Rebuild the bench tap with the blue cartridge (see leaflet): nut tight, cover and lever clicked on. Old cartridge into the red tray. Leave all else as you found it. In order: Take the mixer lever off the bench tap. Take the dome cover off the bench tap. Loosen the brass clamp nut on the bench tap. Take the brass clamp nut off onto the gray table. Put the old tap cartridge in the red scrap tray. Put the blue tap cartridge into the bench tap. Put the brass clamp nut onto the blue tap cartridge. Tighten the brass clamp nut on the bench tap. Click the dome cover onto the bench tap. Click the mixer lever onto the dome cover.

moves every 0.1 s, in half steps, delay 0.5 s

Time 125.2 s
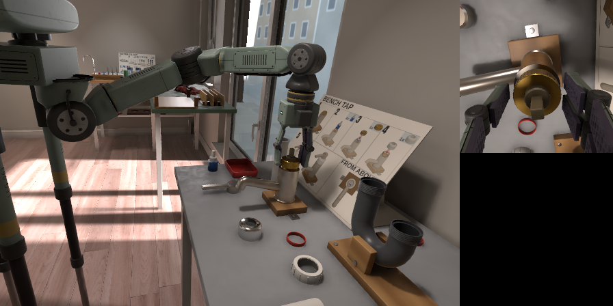C521 R541565415500600500600500509058e468515466

R502500500500612500500
R500500500500610500500
R500500500500610500500
R500500500500608500500
R500500500500610500500
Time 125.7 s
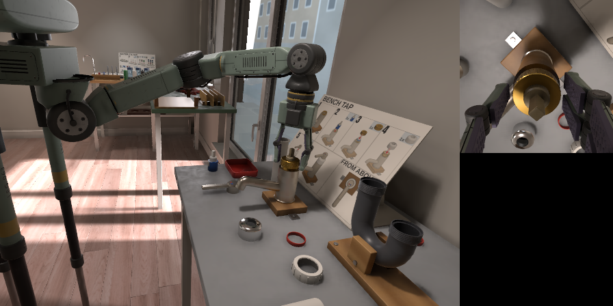C521 R541565415500600500577500437058e469519467

R500502500500610500500
R500500500500608498500
R500500500500610498500
R500500500500610500500
R500500500500610500500
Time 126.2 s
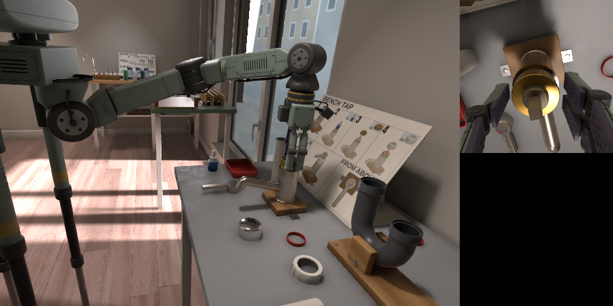C521 R541565415500600500485500401058e471523468

R500500500500612500500e500500500
R500500500502610500500
R500500500500608500500
R500500500500610500500
R500502502500608500500
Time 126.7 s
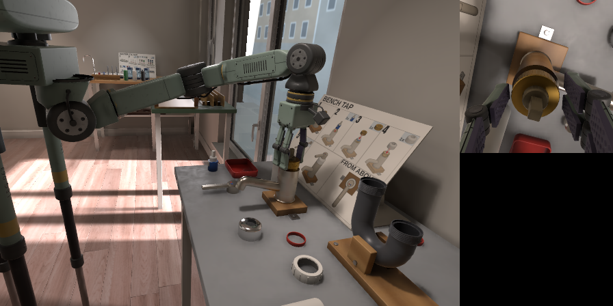C521 R541565415500600500408500462058e472526468

R500500500500610500500e498494500
R500500498500608500500e494480499
R500498500500606500500
R500500500500586500500
R500500500500558500500
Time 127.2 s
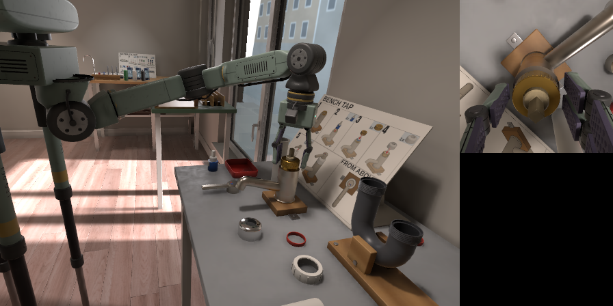C521 R541565415500600500427500568058e472528468

R500500500500532500500
hold
hold
R500500500500498500460
R500500500500500500460
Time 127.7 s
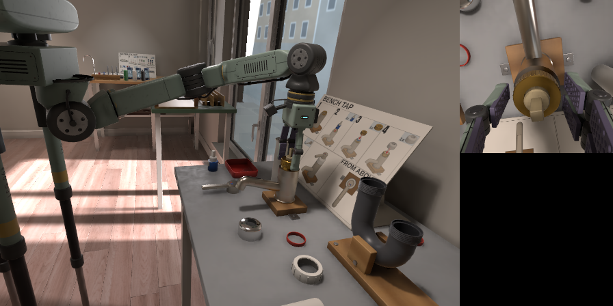C521 R541565415500600500498500600058e472526468

R500500500500500500460
R500500500500500500460
R500500498500500500490
R500500498500500500490
R500500498500500500490
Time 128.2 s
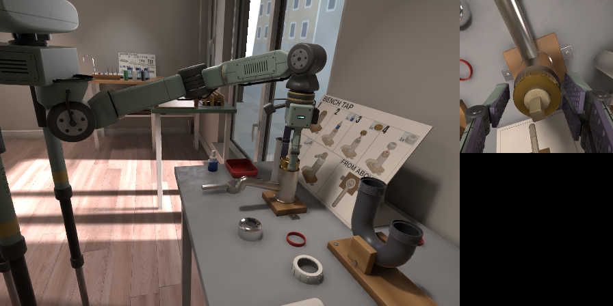C521 R541565415500600500507500600051e472527468

hold
R500500498500498500500
R500500498500478500500
R500500498500450500500
R500500498500424500500
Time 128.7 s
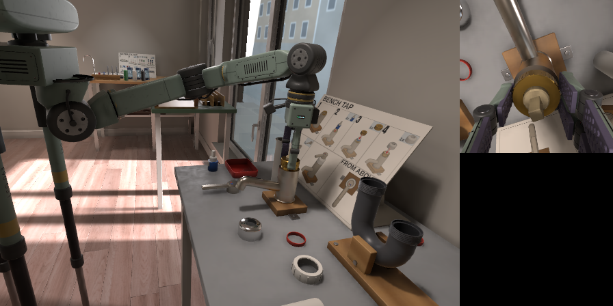C521 R541565415500600500507500600047e472527468

R500500498500402500500
R500500498500392500500
R500500498500392500500
R500500498500390500500
R500500498500392500500
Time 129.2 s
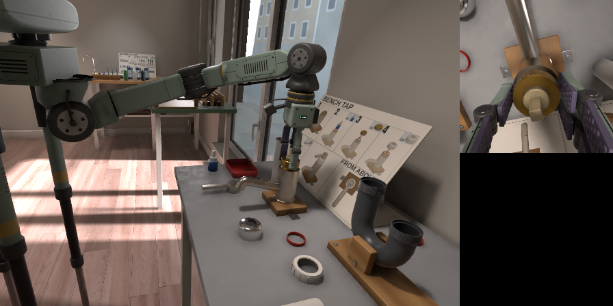C521 R541565415500600500482500598047e471526468

R500500500500392500500
R500500500500390500500
R500500498500390500500
R500500498500390500500
R498500498500392500500
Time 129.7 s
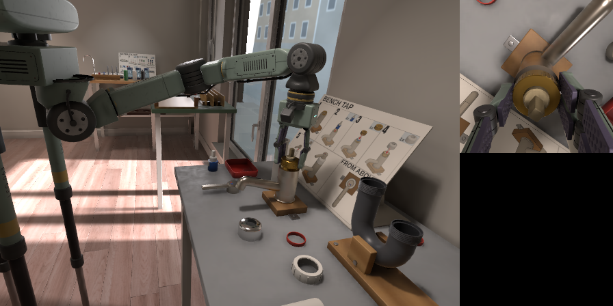C521 R541565415500600500404500528047e470522468

R498500498500388500500
R498500498500392500500
R498500498498390500500
R498500498498390500500e500496500
R498500498500392500500
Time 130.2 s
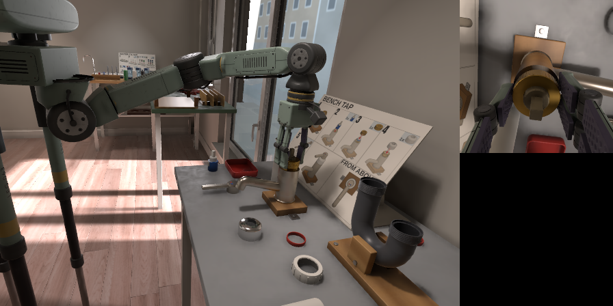C521 R542565415500600500420500440047e469518467

R498500498498390500500e498496500
R498500498498392500500e502508504
R498500498498390500500
R498500498498390500500e498494500
R498500498498390500500e502506504
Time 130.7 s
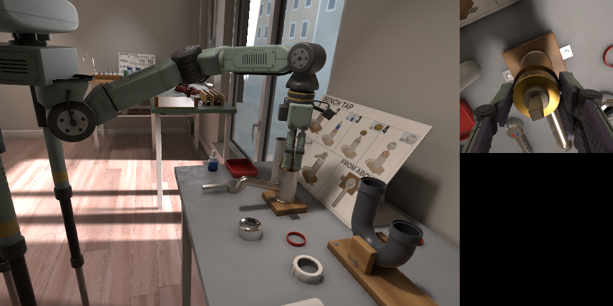C521 R542565415500600500511500401047e468514466

R500500498498392500500
R500500498498412500500
R500500498500440500500
R500500498500470500500
hold
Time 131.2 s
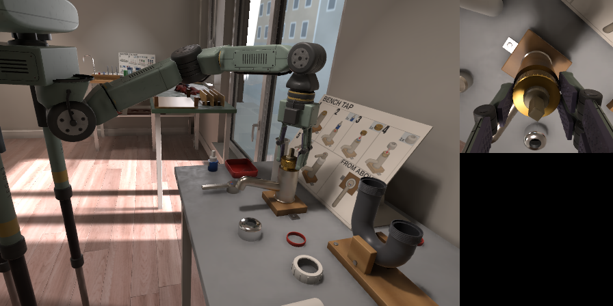C521 R541564415500600500595500467047e468515466

hold
R500500498500500500511
hold
hold
hold
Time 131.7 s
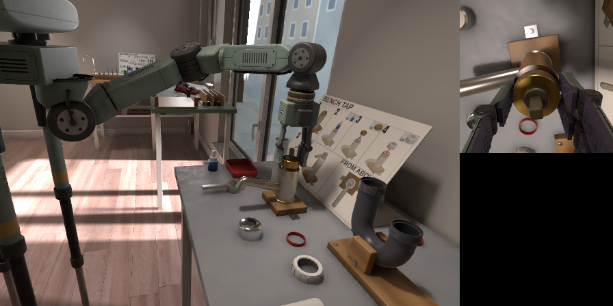C521 R541564415500600500599500516047e467513466

R500500500500502500500
R500500500500522500500
R500500500500550500500
R500502500500578500500
R500500500500598500500
